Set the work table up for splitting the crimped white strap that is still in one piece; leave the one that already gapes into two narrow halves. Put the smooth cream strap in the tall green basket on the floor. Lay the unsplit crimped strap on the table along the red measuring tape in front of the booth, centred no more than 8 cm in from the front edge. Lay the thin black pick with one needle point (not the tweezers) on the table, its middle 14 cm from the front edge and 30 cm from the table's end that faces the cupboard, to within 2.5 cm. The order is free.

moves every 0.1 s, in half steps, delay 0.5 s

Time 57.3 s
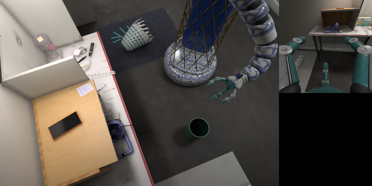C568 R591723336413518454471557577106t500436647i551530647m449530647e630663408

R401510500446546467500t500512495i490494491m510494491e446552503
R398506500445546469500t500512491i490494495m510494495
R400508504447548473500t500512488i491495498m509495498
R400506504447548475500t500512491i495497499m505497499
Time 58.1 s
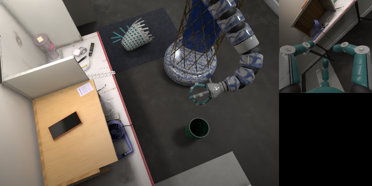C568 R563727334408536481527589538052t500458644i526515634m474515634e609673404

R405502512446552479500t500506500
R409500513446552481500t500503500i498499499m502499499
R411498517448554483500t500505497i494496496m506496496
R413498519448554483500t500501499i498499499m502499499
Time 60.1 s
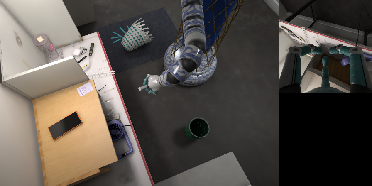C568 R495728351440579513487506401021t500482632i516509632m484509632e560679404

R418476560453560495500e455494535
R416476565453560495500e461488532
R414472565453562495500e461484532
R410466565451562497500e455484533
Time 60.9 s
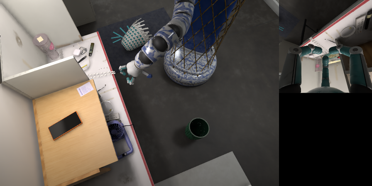C568 R471722367452588504431465436021t500482632i516509632m484509632e544679415

R395464579453560497500
R391460579454560499500
R386456582452560499500
R384454582452560499500
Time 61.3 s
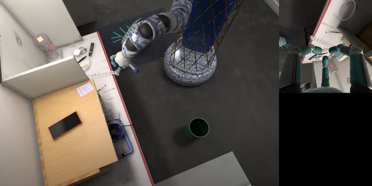C568 R459718375454589498416456468021t500482632i516509632m484509632e536677420

R382456584452560499500e426480542
R386458582456556500500e428482541
R400464570462548500500e437482536
R421468556470536501500e449486531
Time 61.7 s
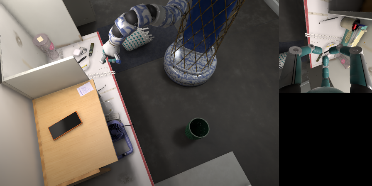C568 R441712388454588490412455512021t500482632i516509632m484509632e526676427

R449478535480524502500
hold
R493494509
hold
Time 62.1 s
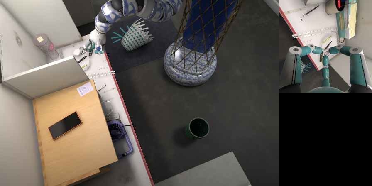C568 R422706401450585483421464550021t500482632i516509632m484509632e514673434

hold
hold
hold
hold
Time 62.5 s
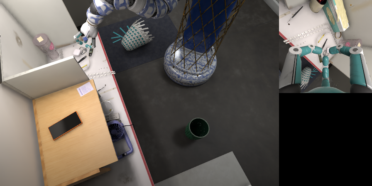C568 R412702408447582480431471566021t500482632i516509632m484509632e508671437

R504496500
R506496499
hold
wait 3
R502502502
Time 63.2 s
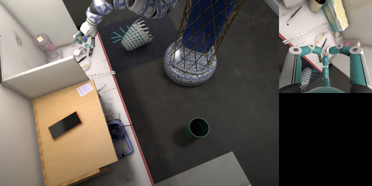C568 R411702408446582480432471567021t500482632i516509632m484509632e508671438

R502512502e498514500
R504528502e498530500
R504546502e500546500
R504560500e500558502
R502560500e500558502
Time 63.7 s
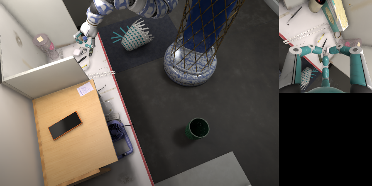C568 R412702408446582480432471567021t500482632i516509632m484509632e508671438

R502554500e498554502
R502544502e498548500
R502542502e498546500
R502544502e498546500
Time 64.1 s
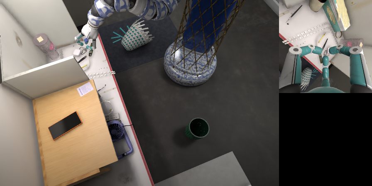C568 R412707408446582480432471567021t500482632i516509632m484509632e508675438

R502542502e498546498
R502546502e498550498
R502550502e498554498
R502554500e498558500
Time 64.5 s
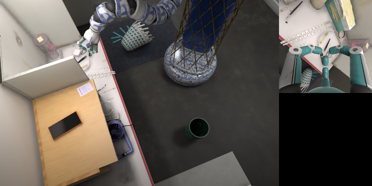C568 R412716408446582480432471567021t500482632i516509632m484509632e509683438

R504556500e498558500
R504550500e498554500
R504548502e500550500
R502544502e498546498
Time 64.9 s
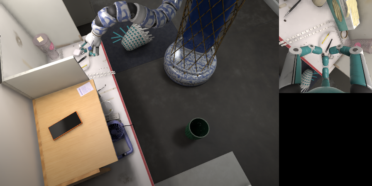C568 R412723408446582480432471567021t500482632i516509632m484509632e509690438

R502546502e498548500
R502544500e498548498
R502544500e498548498
R502536500e496544496
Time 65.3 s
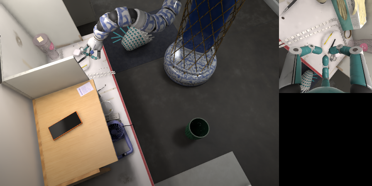C568 R412731408446582480432471567021t500482632i516509632m484509632e509699438

R502526502e496534496
hold
hold
hold
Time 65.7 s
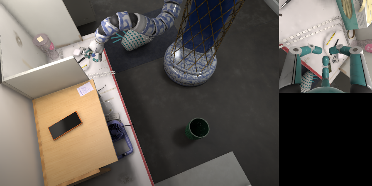C568 R412739408446582480432471567021t500482632i516509632m484509632e509706438

hold
R485512495500502498500
R465526489501506494500
R440544482501510492500
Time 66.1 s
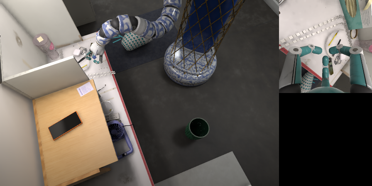C568 R412743408446582480432471567021t500482632i516509632m484509632e508712438

R421554478503512490500
R411566475503514488500
R407566475503514488500
R416562480501514488500
R434560486499510490500
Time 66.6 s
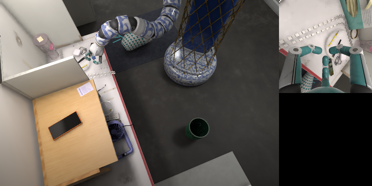C568 R410745407447583481432472568021t500482632i516509632m484509632e506712438

R457550494
R478546498498504498500
R494540503
R500532500
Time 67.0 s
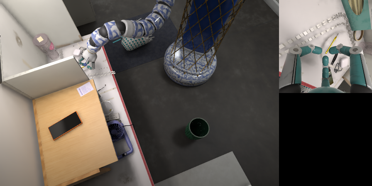C568 R397754403451586487435474572021t500482632i516509632m484509632e490710439

R502520500
Re494520503
hold
hold
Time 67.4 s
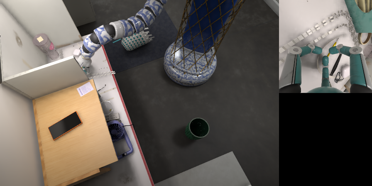C568 R388763401454588490438476575021t500482632i516509632m484509632e478708442

Rt500499501
hold
R500500502t500499501
hold
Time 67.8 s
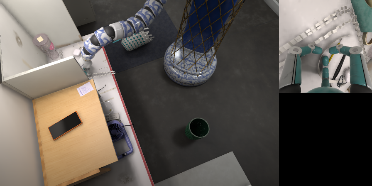C568 R388767401454588490438477575021t500482632i516509632m484509632e477710443

Rm499500501
hold
Rt500498501
hold
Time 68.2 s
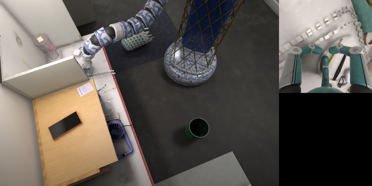C568 R388768401454588489438477575021t500482632i516509632m484509632e477711443

R500500502
hold
hold
hold
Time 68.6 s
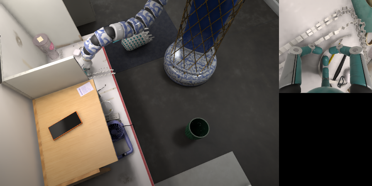C568 R388768401454588489438477575021t500482632i516509632m484509632e477712443

hold
Rm499500501
Rt500504501i496498500m503498501
Rm504498500
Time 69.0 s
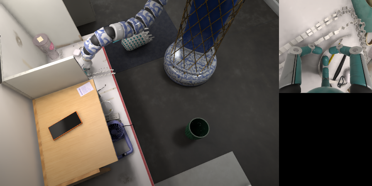C568 R388768401454588489438477575021t500482632i516509632m484509632e477712443

R500502502t500505500i496497500m504497500
Rt500505500i496497500m504497500
Rt500504500i496497500m504497500
Rt500504500i496498500m504498500
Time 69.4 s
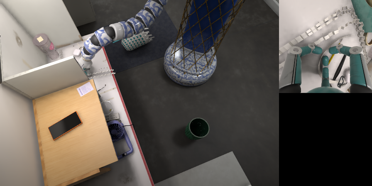C568 R388768401454588489438477575021t500482632i516509632m484509632e477712443

Rt500504500i496498500m504498500
Rt500504500i495497500m504497500
Rt500505500m504497500
Rt500500499i495497499m505496499
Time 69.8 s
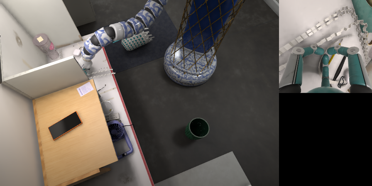C568 R388768401454588489438477575010t500488632i511506633m489506632e477712443

Rt500502499i497498498m502498498
R500500502t500504497i494496495m505496495
Rt500506497i494496495m505496495
R500500502
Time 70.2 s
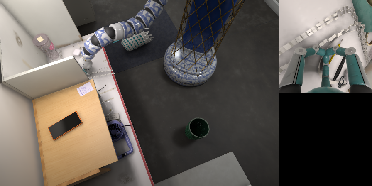C568 R388768401454588490438477575002t500492633i508505634m493505633e477712443

hold
R500502502
hold
hold
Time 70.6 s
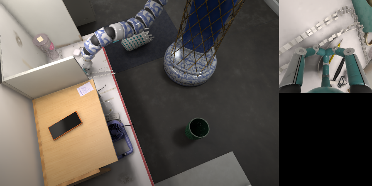C568 R388768401454588490438477575000t500492633i506504634m494505633e477712443

hold
hold
hold
hold
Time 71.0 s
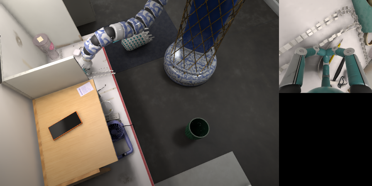C568 R388768401454588490438477575000t500493633i506505634m495505633e477712443

hold
hold
R500500502
R500492502
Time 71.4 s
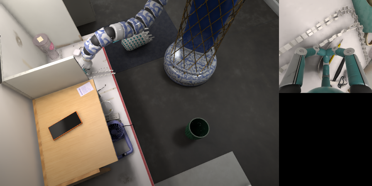C568 R388768401454588490438477575000t500493633i506505633m495505633e477712443

R500482502
R500470502
R502456502
R506440501
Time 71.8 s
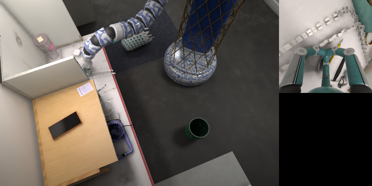C568 R388768401454588490438477575000t500493633i506505633m495505633e477712443

R516430498500498502500
R539428490498494504500
R562428482497490508500
R586436473497486510500
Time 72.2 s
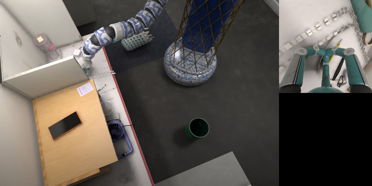C568 R388766401454588490438477575000t500493633i506504633m495505633e478711443

R598444472497484510500
R605450469497484512500
R607448469497484512500
R609448467497484512500
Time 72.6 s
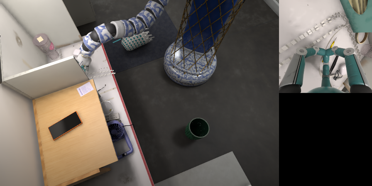C568 R390757401453588489438476574000t500492634i506504633m495505633e480708441

R609448467497484512500
R603438466493484513500
R599430464489486511500
R595416462485486510500
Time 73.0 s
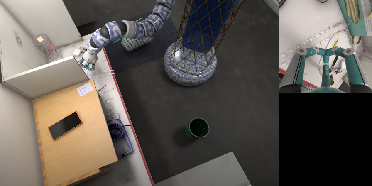C568 R403748397450585483433475570000t500492634i506504633m495505633e494711437

R593404461481488508500
R586392459477490506500
R584384457474490505500
R580380456472492505500e571440467
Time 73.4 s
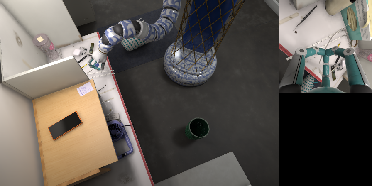C568 R419739391446581476429472564000t500492634i506504633m495505633e511713433

R576380456472492505500e581428462
R570386461472492505500e587416461
R563402466476494504500e577426468
R550424475480494502500e561444482
